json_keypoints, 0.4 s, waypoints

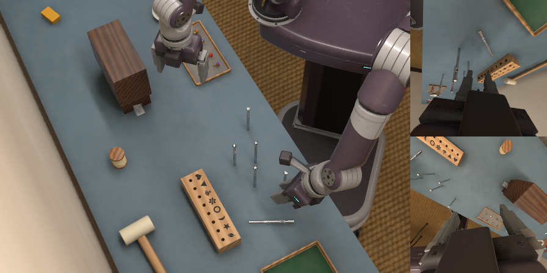R 298 -346 274, 0 0 -100, 0 -100 0, 94. L 461 -58 117, -3 -53 -85, 93 -32 17, 28. Camera 1078 36 1546, -44 -19 -88, -31 95 -5
{"right": {"points": [298.2, -346.5, 393.7, 298.0, -289.3, 273.8, 297.9, -403.3, 273.6]}, "left": {"points": [464.4, 5.6, 218.9, 483.4, -65.6, 121.2, 438.5, -49.9, 113.0]}}

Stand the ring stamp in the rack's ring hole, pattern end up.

{"right": {"points": [298.5, -346.5, 393.7, 298.3, -289.4, 273.8, 298.3, -403.4, 273.7]}, "left": {"points": [461.9, 23.9, 161.4, 504.8, -50.7, 74.4, 457.4, -60.0, 72.4]}}
